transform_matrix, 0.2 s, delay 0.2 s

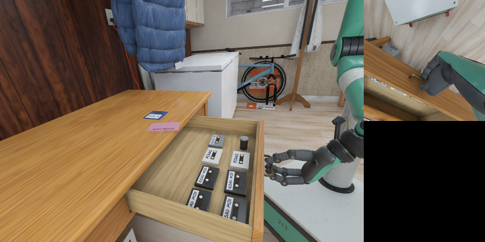R 454 42 41, 68 -72 -16, -11 11 -99, 10, tips 22 43 152, 30 73 154, 6 73 154. Camera 875 359 434, -32 -85 -41, -92 39 -9
matrix: -0.724 -0.108 0.681 0.454 -0.689 0.114 -0.715 0.042 0.000 -0.988 -0.157 0.041; gripper: 0.010; thumb: 0.022 0.043 0.152; index: 0.030 0.073 0.154; middle: 0.006 0.073 0.154

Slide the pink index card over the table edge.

matrix: -0.724 -0.109 0.681 0.454 -0.689 0.114 -0.715 0.042 0.000 -0.988 -0.158 0.041; gripper: 0.029; thumb: 0.022 0.034 0.153; index: 0.030 0.083 0.154; middle: 0.006 0.083 0.154
